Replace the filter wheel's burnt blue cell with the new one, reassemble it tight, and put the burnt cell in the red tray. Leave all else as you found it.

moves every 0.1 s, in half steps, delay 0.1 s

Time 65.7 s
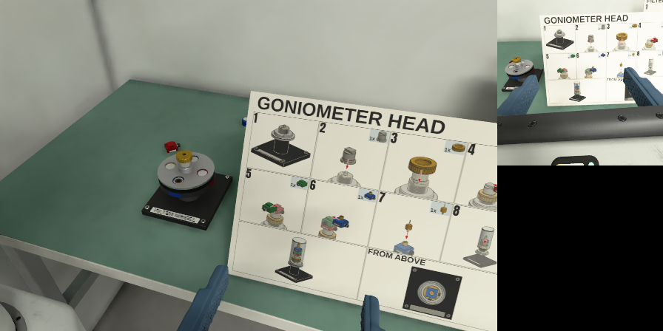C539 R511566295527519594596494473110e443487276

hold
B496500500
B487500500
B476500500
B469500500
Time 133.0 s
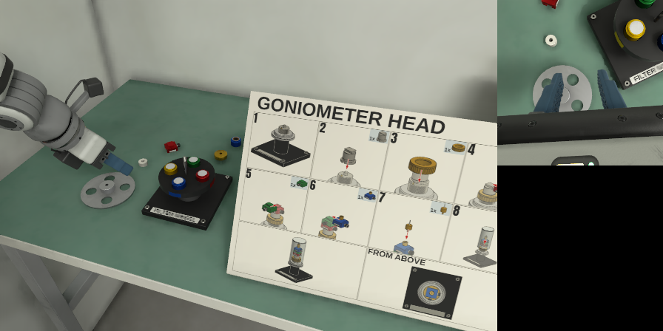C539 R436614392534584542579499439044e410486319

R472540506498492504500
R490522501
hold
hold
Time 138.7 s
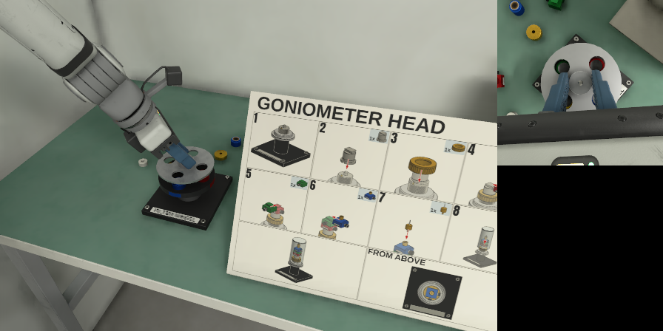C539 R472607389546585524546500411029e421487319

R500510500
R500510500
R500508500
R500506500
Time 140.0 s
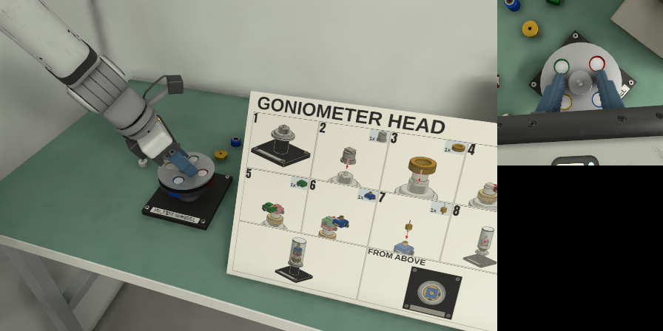C539 R472610389546585524546500411041e422488322

R498466500500500500493
R496456502500498500500
R489458509500496500500
R468474528500486498500
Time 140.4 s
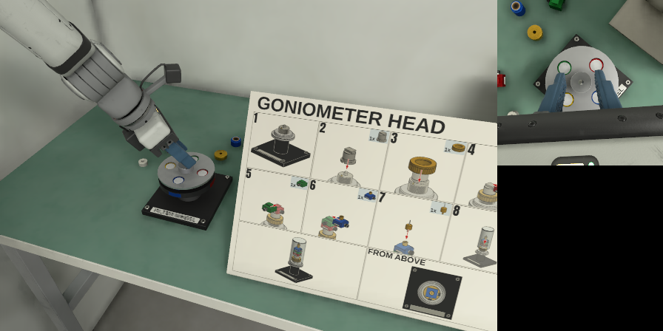C539 R472604389546585524547500412034e420486317

R447492549500478498500
R430512564500472500500
R424528570500470500500
R424544570500468500500
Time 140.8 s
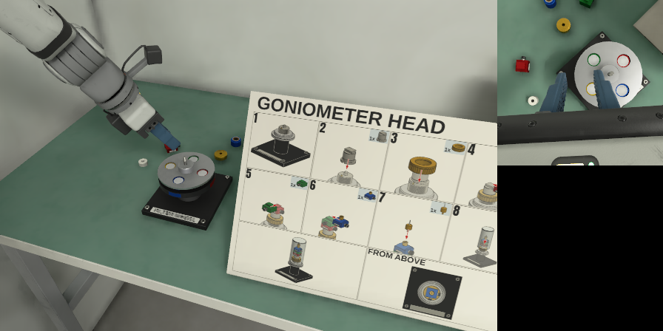C539 R461602399543585531559500419034e417486319

R426554566502470500500
R437566553502474500500
R452572541502478500500
R471562524502486500500
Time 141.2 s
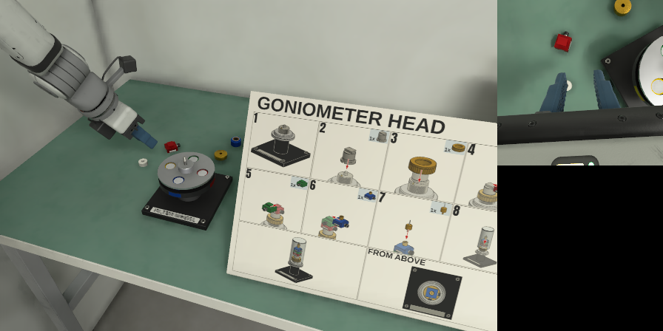C539 R446613412536585540575499434034e414492332

R487546511502492500500
R496522502
hold
hold
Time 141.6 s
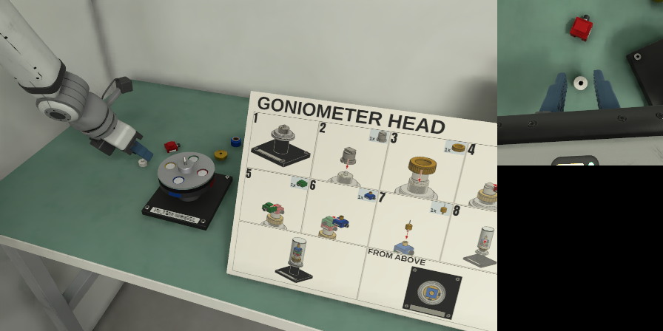C539 R442624416533584543580499440034e414497340

R500500500
hold
R500504500
R500514500
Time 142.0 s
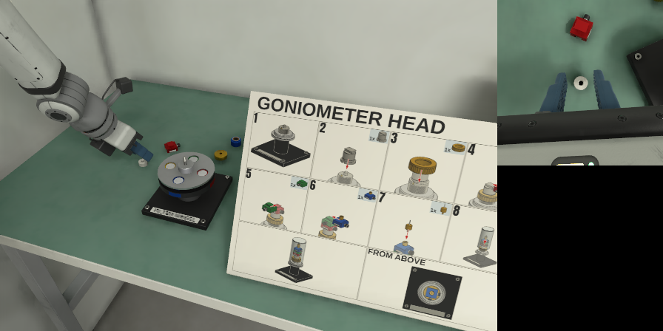C539 R441624416533584543580500440034e415497340

R500522500
R500524500
R500516500
hold
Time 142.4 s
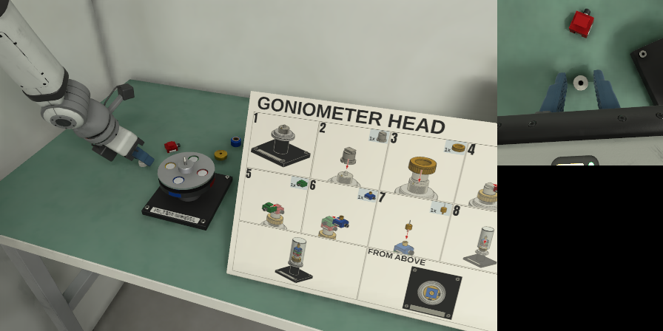C539 R441628416533584543580500440034e415500343

hold
hold
R500500500500500502466
hold
hold
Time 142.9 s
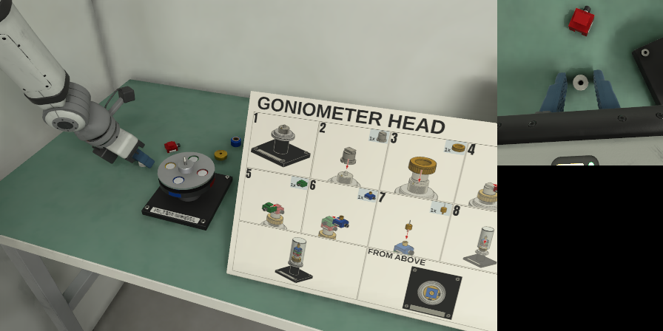C539 R441629416532584543580500440034e415500343

hold
hold
hold
hold
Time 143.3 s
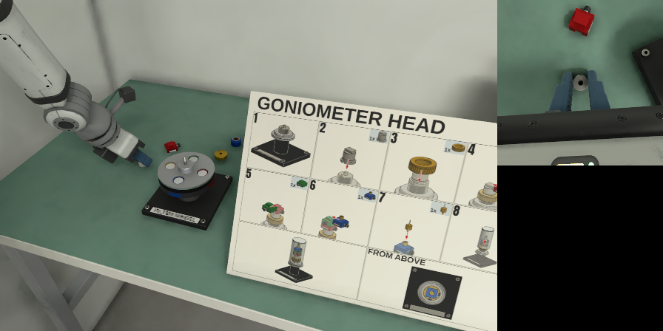C539 R441629416532584543580500440019e415500343

hold
R502486498
R504470496
R511448491500502500500
R519434483500506498500
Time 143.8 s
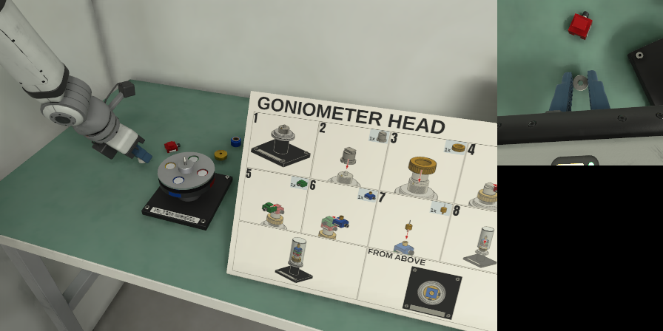C539 R442624416532584543580500440019e415498341

R532428472500510498500
R544430460498512500500
R555438453498514500500
R559448447500516500500
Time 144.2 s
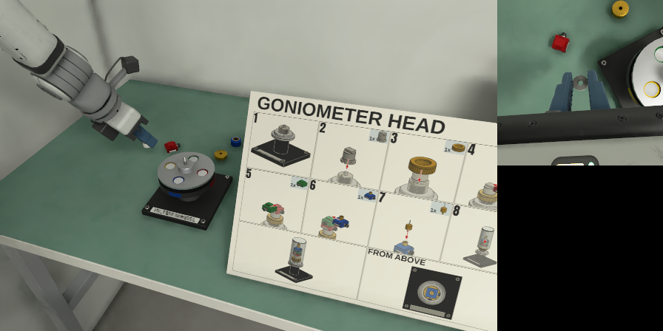C539 R450609409536584540575500434019e415490328

R563456443500518500500
R567464440500518500500
R565476444500518500500
R557488451498518500500
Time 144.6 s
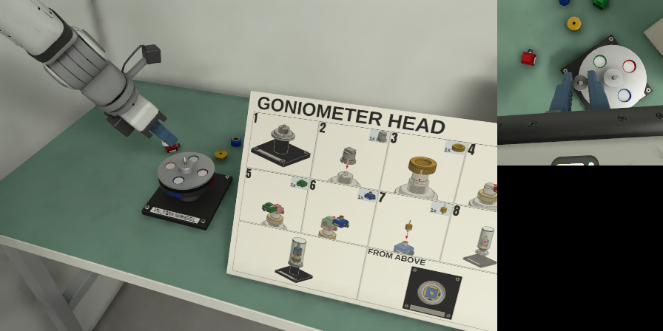C539 R464600396540584536566501425019e417485316

R540502464498512498500
R523510479500508498500
R511506491
R502502498
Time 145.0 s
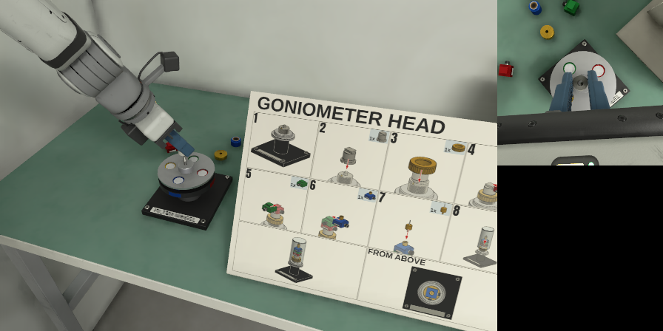C539 R472601390544584532559500419019e420484313

hold
hold
hold
R500504500
R500508500
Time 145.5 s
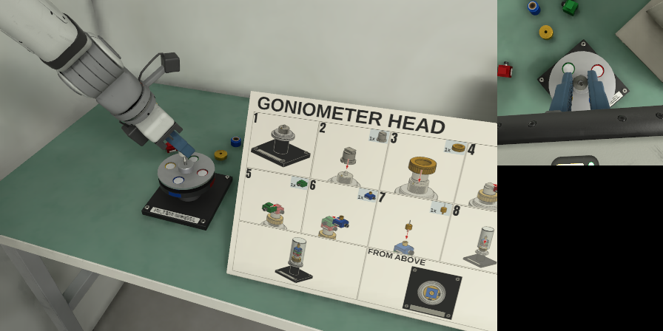C539 R472601390544584532559500419019e420484313

R500510500
R498510498
R498508498
R500508500
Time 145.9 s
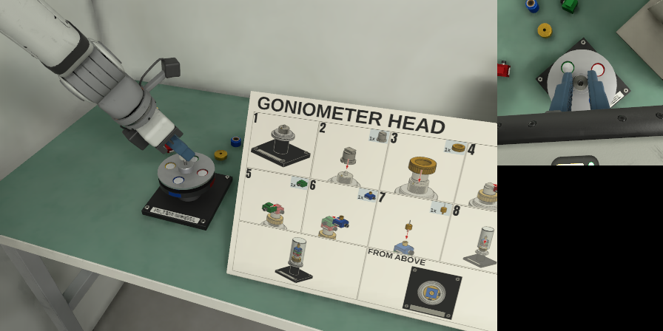C539 R472603389544584532559500419019e420485314

R500510500
R500510500
R500510500
R500510500
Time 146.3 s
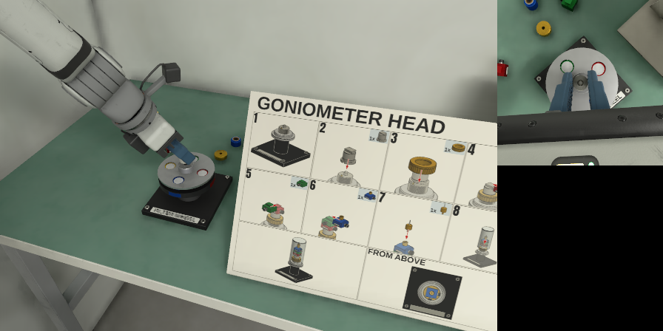C539 R472605389544584532559500419019e421485316

R500510500
R500508500
R500504500
hold
